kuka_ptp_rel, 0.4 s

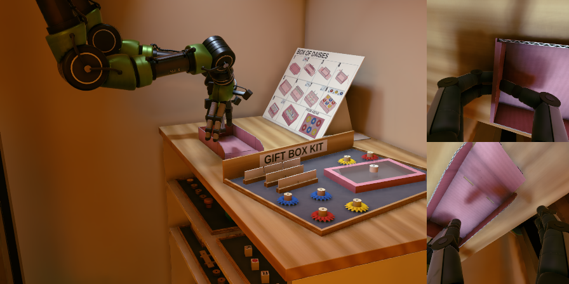R joints -9 11 86 33 -70 135, 555 -74 84, -7 9 -99, -62 -79 -3, 126, tips 0 -75 146, 12 74 147, -12 74 147. L joints -8 24 57 27 -77 95, 599 125 11, 0 22 -98, 3 -97 -22, 0, tips 0 9 126, 12 -9 129, -12 -9 129. Torso joints 720. Base. Camera 174 -1280 413, 27 92 -28, 96 -29 -3

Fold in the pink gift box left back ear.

R: PTP_REL {A1 -3.10, A2 -6.88, A3 8.37, A4 -2.59, A5 -1.52, A6 -1.15}
L: PTP_REL {A1 1.45, A2 4.54, A3 -7.41, A4 -0.73, A5 -3.64, A6 -12.83}
L: GRIP(0.0)
